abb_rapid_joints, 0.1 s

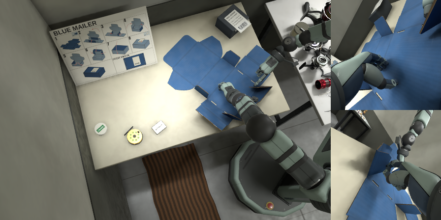R joints 97 52 31 95 -17 -31 -116, 446 -180 37, 12 36 -92, 12 92 38, 0, tips 28 66 80, 24 94 101, 5 34 53, -8 32 49. L joints 103 -4 30 87 9 16 -33, 527 -31 15, 1 -1 -100, -81 59 -1, 45, tips 12 -9 104, 18 -68 105, 3 -66 105, -10 -68 102. Torso joints 756. Base. Camera 478 509 1291, 18 -22 -96, -80 -60 -1
T_ROB_R: MoveAbsJ [96.9,52.1,30.8,95.5,-16.9,-31.4,-116.2], vmax, fine, tool0;
T_ROB_R: g_MoveTo 0.0;
T_ROB_R: Set_thumb [27.6,65.7,79.6];
T_ROB_R: Set_index [23.9,94.4,101.3];
T_ROB_R: Set_middle [4.6,33.6,53.4];
T_ROB_R: Set_ring [-8.5,31.5,49.5];
T_ROB_L: MoveAbsJ [103.1,-3.9,30.4,86.8,9.3,15.8,-33.5], vmax, fine, tool0;
T_ROB_L: g_MoveTo 45.5;
T_ROB_L: Set_thumb [11.8,-8.6,103.9];
T_ROB_L: Set_index [17.6,-67.6,105.3];
T_ROB_L: Set_middle [3.4,-65.7,104.9];
T_ROB_L: Set_ring [-10.3,-67.9,102.4];
Set_torso [756.4];
Set_base [0.0,0.0,0.0];

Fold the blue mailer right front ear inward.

T_ROB_R: MoveAbsJ [98.2,53.1,32.8,89.0,-15.0,-38.9,-113.9], vmax, fine, tool0;
T_ROB_R: g_MoveTo 0.2;
T_ROB_R: Set_thumb [27.9,65.8,79.9];
T_ROB_R: Set_index [24.1,95.0,101.0];
T_ROB_R: Set_middle [4.5,33.6,53.3];
T_ROB_R: Set_ring [-8.6,31.5,49.9];
T_ROB_L: MoveAbsJ [101.2,-4.4,29.7,85.4,9.2,15.7,-33.9], vmax, fine, tool0;
T_ROB_L: g_MoveTo 30.5;
T_ROB_L: Set_thumb [12.9,-14.1,104.1];
T_ROB_L: Set_index [17.7,-67.4,105.0];
T_ROB_L: Set_middle [3.4,-66.6,104.6];
T_ROB_L: Set_ring [-10.2,-68.1,102.4];
Set_torso [755.6];
Set_base [0.1,0.1,0.0];
